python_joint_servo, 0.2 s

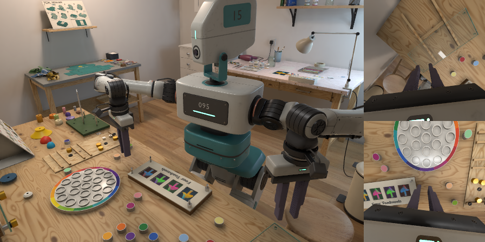R joints 105 54 -86 119 -74 99 85, 377 -217 91, 0 1 -100, -32 -95 -1, 24. L joints 143 74 -124 108 -71 102 76, 377 394 127, 0 -1 -100, 70 -72 0, 30. Torso joints 196. Base. Camera 907 479 617, -71 -55 -43, -60 80 -3
right.servo_j([1.841, 0.946, -1.507, 2.073, -1.292, 1.732, 1.486])
right.gripper.move(0.024)
left.servo_j([2.502, 1.288, -2.173, 1.889, -1.245, 1.783, 1.334])
left.gripper.move(0.030)
torso.move(0.196)
base.move(0.000, 0.000, 0.000)

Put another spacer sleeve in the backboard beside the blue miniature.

right.servo_j([1.853, 1.113, -1.514, 2.107, -1.300, 1.773, 1.363])
left.servo_j([2.502, 1.288, -2.173, 1.890, -1.247, 1.783, 1.335])
